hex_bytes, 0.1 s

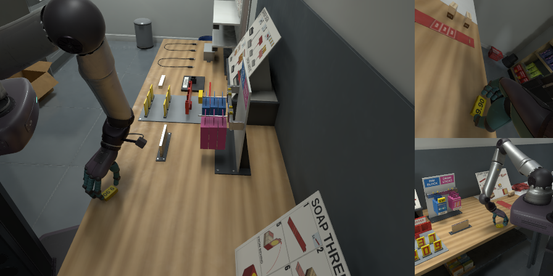R -287 671 554, 0 100 0, -52 0 -85, 49, tips 16 18 124, 21 81 126, 4 83 125, -13 84 122, -27 85 109. Camera 702, 2 63 77, 100 -4 0

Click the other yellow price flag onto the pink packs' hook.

8008028248008008008D27F77EC8048008008008017EB808800800800800800800
